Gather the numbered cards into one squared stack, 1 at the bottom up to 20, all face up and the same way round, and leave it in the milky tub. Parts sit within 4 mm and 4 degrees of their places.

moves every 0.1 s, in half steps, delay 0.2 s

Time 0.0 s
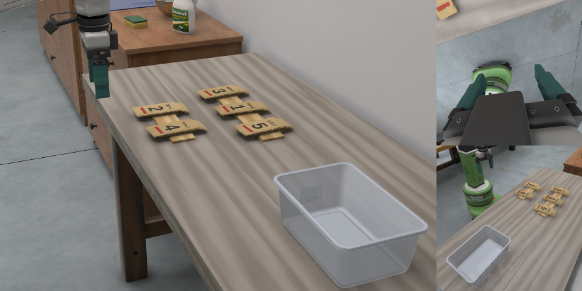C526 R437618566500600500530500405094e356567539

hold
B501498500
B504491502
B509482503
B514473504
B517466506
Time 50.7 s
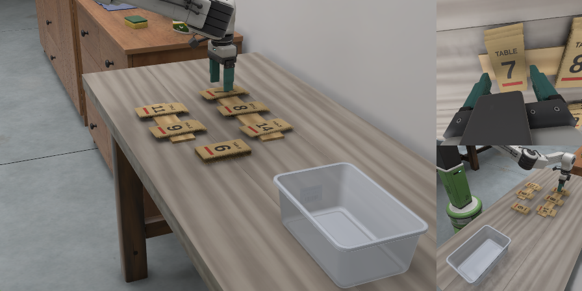C526 R504663694500600500547500411076e496588610

R500500500
R500510498500502498500
R500520498
R500522498500502500500
R502516500500502500497
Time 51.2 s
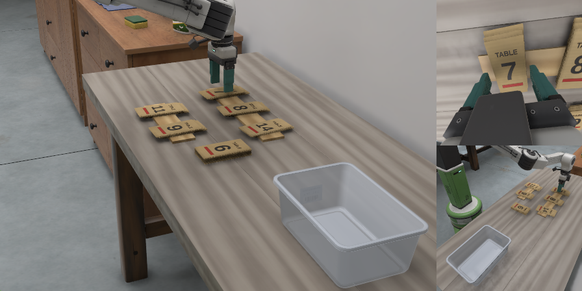C526 R504665693500600500546500411076e496589610

hold
R500504500
hold
hold
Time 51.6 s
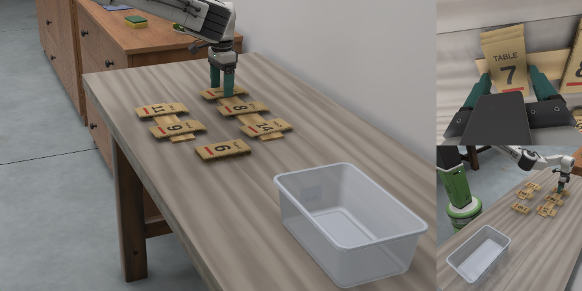C526 R504668693500600500545500411076e495590610

R498498500500500500497
hold
R500500500500500500497
hold
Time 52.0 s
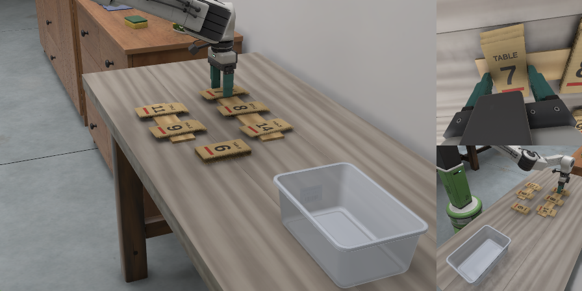C526 R504668693500600500545500411070e495591610

R500500498500500500497
hold
R500498500500500500497
hold
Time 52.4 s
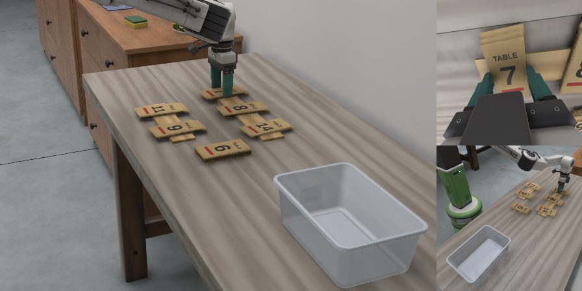C526 R504668693500600500545500411066e495591610

hold
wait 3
R498490494
R498484486
R497482466
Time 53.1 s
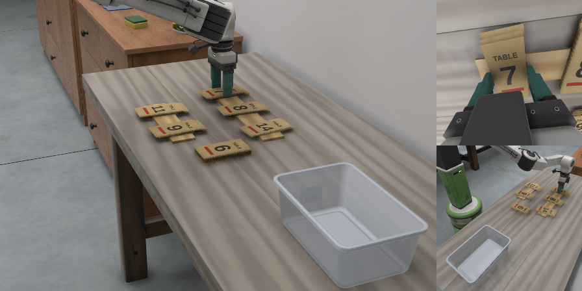C526 R504668693500600500545500411065e495590609

R496484444e530502441
R493490422e533508419
R491496406500502500500e529516405
R488500398e522520397
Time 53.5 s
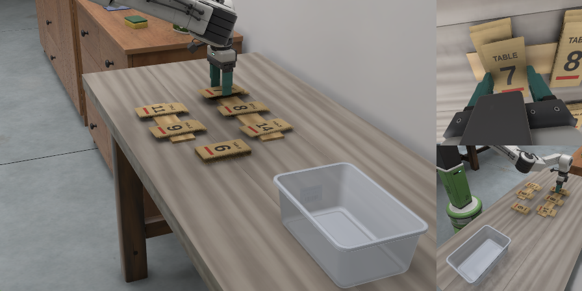C526 R504665687500600500545500411065e499591602

R490498398498502502500e515516399
R490498398498502502500e509514400
R490500398500504500500e505512400
R490500396e498510398
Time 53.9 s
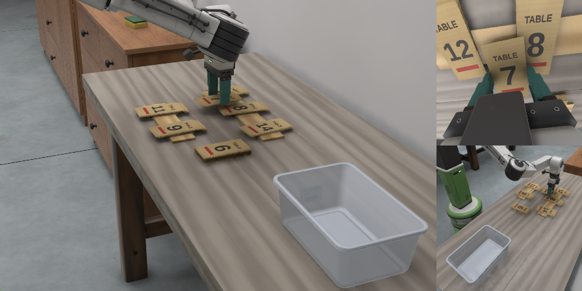C526 R502664666500600500544500410065e504594581

R490500396498502500500e493506400
R490500398498502502500e489500402
R488500398e485498402
R490498398500502500500e481494401
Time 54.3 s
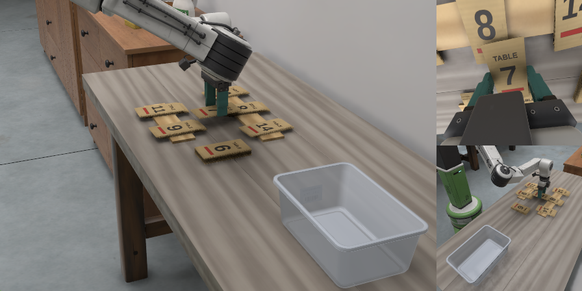C526 R500664641500600500542500409065e503596553

R491500402e477490405
R493500416498502500500
R494500432498502500500
R494500454
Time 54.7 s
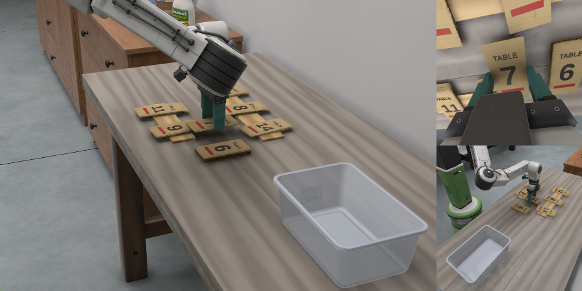C526 R498664623500600501541500409065e500595537

R497498474
R498498490
R500500496
hold
